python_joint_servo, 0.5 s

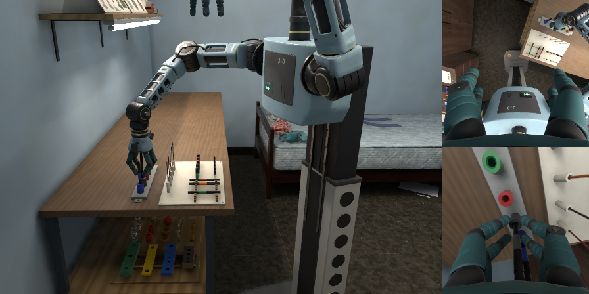R joints 93 42 -128 81 -80 53 71, 517 -272 66, 2 3 -100, -81 58 0, 14, tips 19 -15 131, 19 15 131, -19 16 131, -19 -16 131. L joints 162 6 -119 67 -19 108 -37, 349 18 620, 0 0 -100, 0 -100 0, 112, tips 19 66 131, 19 -66 131, -19 -66 131, -19 66 131. Torso joints 787. Base. Camera 634 983 614, -30 -89 -35, -95 32 0
right.servo_j([1.615, 0.724, -2.232, 1.409, -1.399, 0.925, 1.233])
right.gripper.move(0.014)
right.move_thumb(0.019, -0.015, 0.131)
right.move_index(0.019, 0.015, 0.131)
right.move_middle(-0.019, 0.016, 0.131)
right.move_ring(-0.019, -0.016, 0.131)
left.servo_j([2.829, 0.097, -2.083, 1.173, -0.337, 1.877, -0.644])
left.gripper.move(0.112)
left.move_thumb(0.019, 0.066, 0.131)
left.move_index(0.019, -0.066, 0.131)
left.move_middle(-0.019, -0.066, 0.131)
left.move_ring(-0.019, 0.066, 0.131)
torso.move(0.787)
base.move(0.000, 0.000, 0.000)

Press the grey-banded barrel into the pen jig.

right.servo_j([1.454, 0.665, -2.134, 1.273, -1.463, 0.940, 1.218])
right.move_thumb(0.019, -0.015, 0.132)
right.move_middle(-0.019, 0.015, 0.131)
right.move_ring(-0.019, -0.015, 0.131)
left.servo_j([2.821, 0.092, -2.085, 1.166, -0.339, 1.877, -0.647])
